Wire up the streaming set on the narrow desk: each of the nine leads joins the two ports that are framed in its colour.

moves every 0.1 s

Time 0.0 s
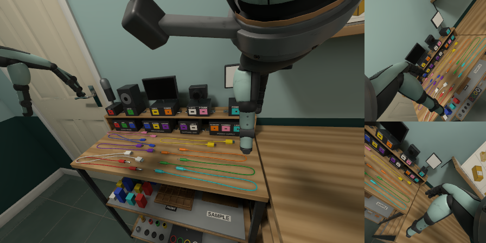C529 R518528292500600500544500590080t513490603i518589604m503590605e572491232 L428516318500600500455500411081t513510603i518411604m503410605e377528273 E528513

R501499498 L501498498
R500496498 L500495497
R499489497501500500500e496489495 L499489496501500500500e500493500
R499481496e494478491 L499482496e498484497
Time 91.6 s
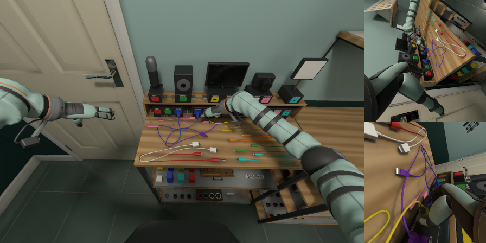C548 R531626366500590544400500501006t515526590i515553591m505536562e593587289 L427585325484590541407500462081t513510603i518411604m503410605e366561246 E500541

R501477471
R503471467500501500500t499497500i499503500
R515472471500507500500t499492500i499508500
R529478479499514501500
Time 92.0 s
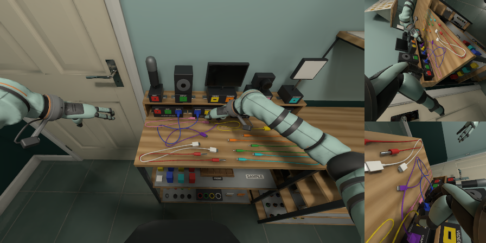C548 R533616355503589545400500506010t514524590i515555591m505536562e604583283 L426585325484590541407500462081t513510603i518411604m503410605e366561246 E500541

R536485486499520501500
R538491491500523500500
R538494494500525500500
R537496496499525500500
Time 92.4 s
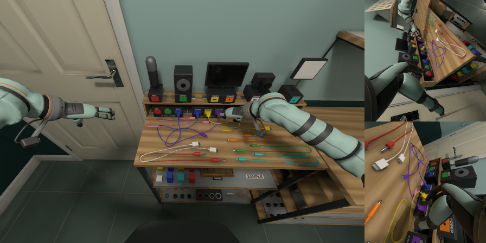C548 R552611351518590540410499543017t514519590i514561591m505536562e615578274 L426585325484590541407500462081t513510603i518411604m503410605e366561246 E500541

R538496497500525500500
R538497498500526500500
R538498499500526500500
R538499499500525499500
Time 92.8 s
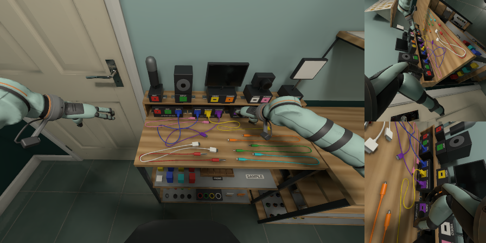C548 R569611351532590530432499573017t514518590i514561591m505536562e620576267 L426585325484590541407500462081t513510603i518411604m503410605e366561246 E500541

R539499500500525499500
R538500501500526500500
R538501502500526500500
R538502503500525499500
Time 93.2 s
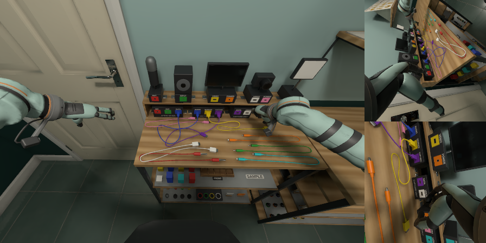C548 R584611351540590518461499592017t514518590i514561591m505536562e622575264 L426585325484590541407500462081t513510603i518411604m503410605e366561246 E500541

R537503504500525499500
R535505505500524500500
R531509506500520500500
R526513507500516499500
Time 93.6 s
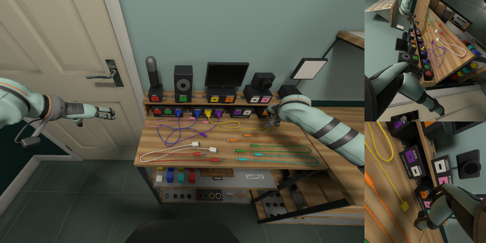C548 R600614353543590503494500600017t514518590i514561591m505536562e621576265 L426585325484590541407500462081t513510603i518411604m503410605e366561246 E500541

R517519507500509499500
R510522507
R504519506500500500500
R501513504
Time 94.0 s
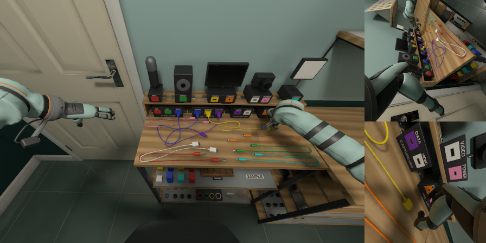C548 R605624357544590499503500600017t514518590i514561591m505536562e618580267 L426585325484590541407500462081t513510603i518411604m503410605e366561246 E500541

R500507502
hold
hold
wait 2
R497507500
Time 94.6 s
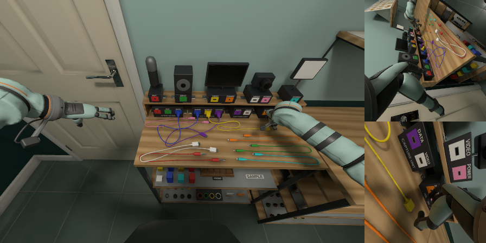C548 R605625357544590499502500600017t514518590i514561591m505536562e618581267 L426585325484590541407500462081t513510603i518411604m503410605e366561246 E500541

R495517500500499500500
R495520500
R496518500500499500500
R498514500
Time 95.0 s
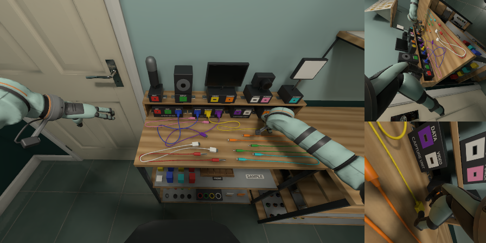C548 R603634358544590499501500600017t514518590i514561591m505536562e615585268 L426585325484590541407500462081t513510603i518411604m503410605e366561246 E500541

R500509499
R500504499
R500500499
Ri500500501
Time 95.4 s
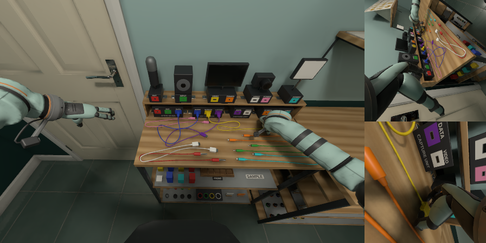C548 R603637358544590499501500600017t514518590i514561591m505536562e614587268 L426585325484590541407500462081t513510603i518411604m503410605e366561246 E500541

Rt500503500i500498501
Rt500505500i500496501
Ri501495500
Rt501503500
